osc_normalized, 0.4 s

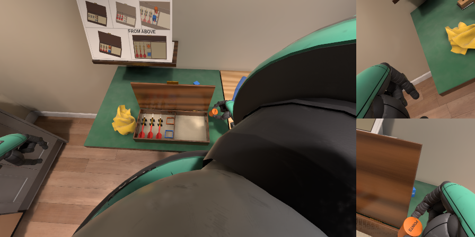R 236 -391 109, 57 22 -79, 74 -55 39, 16, tips 15 24 124, 15 65 125, 7 45 63, -10 42 56, -22 41 51. L 417 269 202, 0 0 -100, -86 51 0, 17, tips 15 -24 125, 15 -69 125, 6 -43 74, -10 -41 66, -22 -39 59. Base. Head -35 59. Camera 57 -40 635, 41 -29 -86, -58 -82 0

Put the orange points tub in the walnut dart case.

[0.174, 0.401, -0.033, 0.046, 0.018, -0.053, 0.98, 0.000, 0.000, 0.000, 0.000, 0.000, 0.000, 0.000, 0.000, 0.000, 0.000, 0.000, 0.000, 0.000, 0.000, 0.000, 0.000, 0.000, 0.000, 0.000, 0.000, 0.000, 0.65, 0.000, 0.000, 0.000, 0.000, 0.000, 0.000, 0.000, 0.000, 0.000, 0.000, 0.000, 0.000, 0.000, 0.000, 0.000, 0.000, 0.000, 0.000, 0.000, 0.000]
